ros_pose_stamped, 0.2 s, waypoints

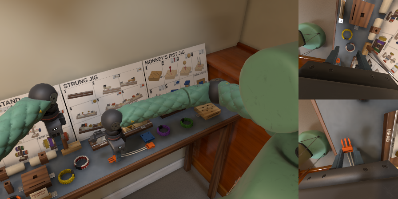R 689 14 33, 0 1 -100, 98 -18 0, 29. L 762 213 202, -1 0 -100, 98 -18 0, 54. Camera 25 376 871, 62 -52 -58, -65 -76 -2
right_pose: {position: {x: 0.6886, y: 0.0144, z: 0.0331}, orientation: {x: -0.769, y: -0.640, z: -0.003, w: 0.004}}
right_gripper: {position: 0.0294}
left_pose: {position: {x: 0.7615, y: 0.2129, z: 0.2022}, orientation: {x: -0.767, y: -0.642, z: 0.002, w: 0.001}}
left_gripper: {position: 0.0543}

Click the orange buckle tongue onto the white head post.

right_pose: {position: {x: 0.6963, y: 0.0111, z: 0.0760}, orientation: {x: -0.768, y: -0.640, z: -0.004, w: 0.004}}
right_gripper: {position: 0.0194}
